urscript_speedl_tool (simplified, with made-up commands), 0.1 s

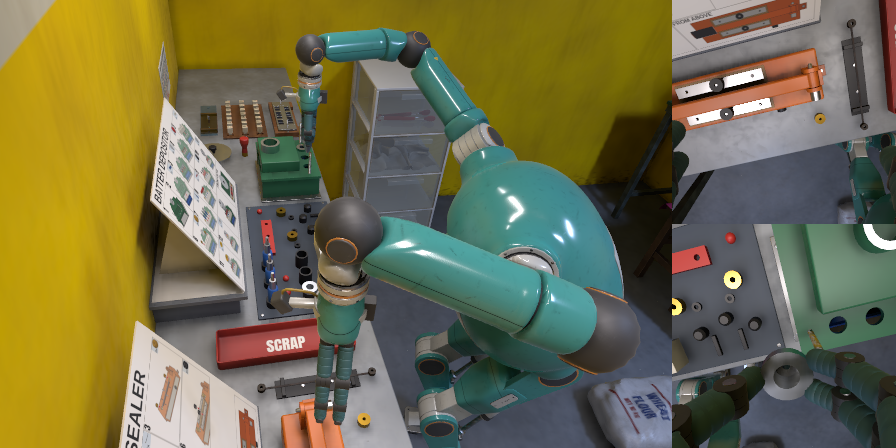R -33 648 1166, 1 100 0, -2 0 100, 26, tips 0 -21 145, 12 23 147, -12 21 146. L 35 561 392, 0 100 0, 8 0 100, 126, tips 0 75 145, 12 -74 147, -12 -74 147. Base. Camera 862, 4 63 78, 100 -7 0

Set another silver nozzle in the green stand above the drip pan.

right: speedl(in_tool([0.019, 0.194, 0.055, 0.04, -0.06, 0.63]), a=5)
right: rq_move(233)
right: set_thumb([0.000, 0.000, 0.000])
right: set_index([0.000, 0.000, 0.000])
right: set_middle([0.000, 0.000, 0.000])
left: speedl(in_tool([0.000, 0.000, 0.000, 0.00, 0.00, 0.00]), a=5)
left: rq_move(0)
left: set_thumb([0.000, 0.000, 0.000])
left: set_index([0.000, 0.000, 0.000])
left: set_middle([0.000, 0.000, 0.000])
set_base([0.000, 0.000, 0.00])
